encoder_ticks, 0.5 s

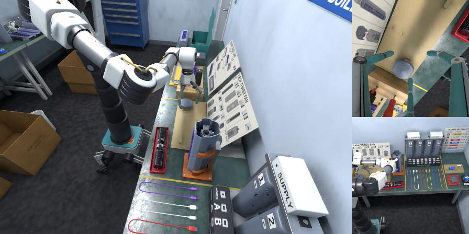R joints 63 26 -93 106 59 -82 -98, 506 -9 110, 6 1 -100, -100 -1 -6, 104, tips 0 -58 200, 50 29 200, -50 29 200. Torso joints 481. Base. Camera 500 -735 754, -5 67 -74, 99 12 4
2768,2345,991,3250,2716,1113,933,104,0,-58,200,50,29,200,-50,29,200,481,0,0,2048

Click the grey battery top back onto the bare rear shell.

2753,2233,988,3125,2743,1120,922,104,0,-59,199,51,29,200,-50,29,200,481,0,0,2048
